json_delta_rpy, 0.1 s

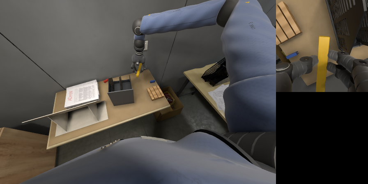R 757 -72 1131, 0 2 -100, 29 96 1, 16, tips 0 -18 175, 15 20 178, -15 20 178. Base. Head -5 56. Camera 130 -12 1729, 55 -5 -83, -9 -100 0

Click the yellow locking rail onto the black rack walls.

{"arm": {"position": {"x": -5.6, "y": 3.5, "z": 15.1}, "rotation": {"roll": 0.1, "pitch": 0.1, "yaw": 6.5}, "grip": 0.00}}
